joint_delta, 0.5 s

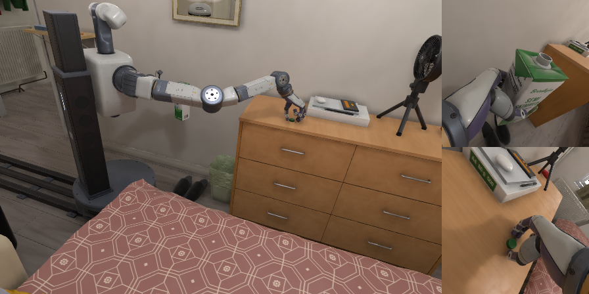R joints 77 49 -37 38 38 -72 18, 670 -661 739, 1 0 -100, 77 -64 1, 37, tips 15 22 124, 24 74 125, 6 74 125, -10 40 66, -21 39 59. L joints 13 18 -34 134 16 -69 79, 455 -22 669, 14 -81 -56, -99 -17 0, 62, tips 15 -6 125, 21 -83 125, 4 -84 125, -13 -84 122, -27 -79 109. Torso joints 383. Base. Camera -416 -1293 1242, 60 62 -50, 74 -66 7

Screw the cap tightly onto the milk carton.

R499499500497500502499488t500506501i500491500m500491500r500500501l500500500 L501499500499500499500486t499471496i499517498m500509499r500505500l500500500 B500500500
